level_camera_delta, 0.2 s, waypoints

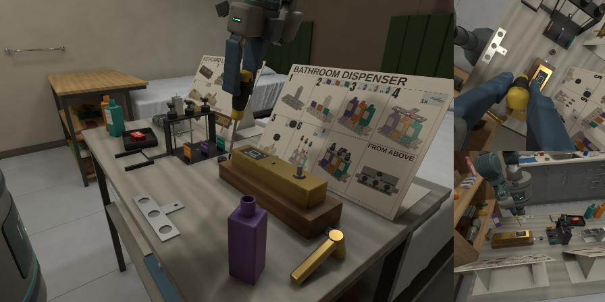R 33 102 552, -18 97 15, 65 1 76, 31. Camera 357, -1 40 92, 100 2 0

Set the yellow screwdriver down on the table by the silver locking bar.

R455536488512515512491
